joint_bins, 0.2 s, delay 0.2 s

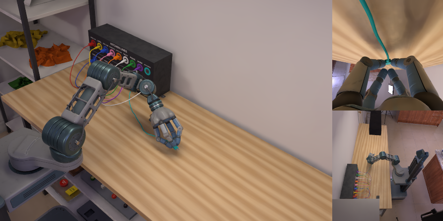R joints 63 -71 52 82 73 40 13, 515 -359 60, -19 -77 -62, 58 -59 56, 14, tips 0 -20 158, 24 0 158, 0 13 155, -13 0 155. Torso joints 570. Base. Camera -324 -940 1026, 63 48 -62, 64 -77 5

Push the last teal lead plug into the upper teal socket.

128 128 128 128 128 128 128 17 128 128 128 128 129 127 128 128 128 128 128 128 128 128 128 128
